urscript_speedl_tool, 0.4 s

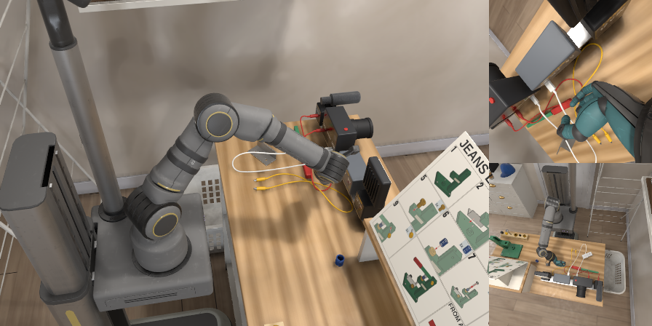R 214 922 935, -14 22 96, 18 96 -20, 12, tips 14 22 91, 14 56 91, 5 37 62. Base. Camera 1030, 0 70 71, 100 0 0

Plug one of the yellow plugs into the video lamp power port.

speedl(in_tool([-0.029, -0.011, 0.010, -0.14, -0.84, -0.51]), a=5)
rq_move(219)
set_thumb([0.000, 0.000, 0.000])
set_index([0.000, 0.000, 0.000])
set_middle([0.000, 0.000, 0.000])
set_base([0.000, 0.000, 0.000])
